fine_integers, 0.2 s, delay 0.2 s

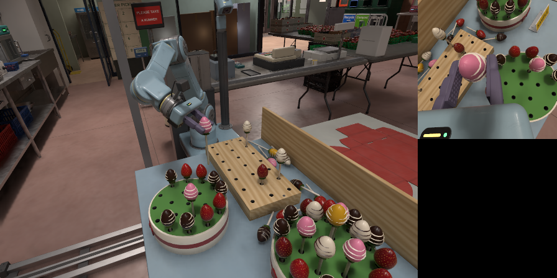R 629 -168 278, 68 55 -49, 65 -76 4, 34. Base. Camera 1153 -314 556, -83 26 -50, 34 94 -7
62877,-16755,27820,-23040,-8785,-13782,3360,0,0,0

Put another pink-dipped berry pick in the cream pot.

64756,-20765,22423,-23554,-8246,-13849,3272,1,-11,0
